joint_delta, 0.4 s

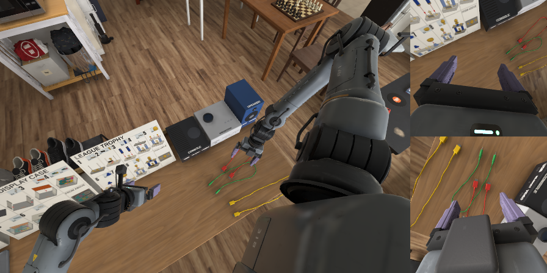R joints -12 95 -60 120 -9 -3 -1, 160 -380 189, 10 38 -92, 98 13 16, 94. L joints 66 25 -81 102 -66 -19 -90, 443 -33 337, 11 -42 -90, -92 -39 7, 94. Torso joints 708. Base. Camera 191 -54 980, 22 -39 -90, -87 -50 0

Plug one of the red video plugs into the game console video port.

R478484462454566572680500 B500500500
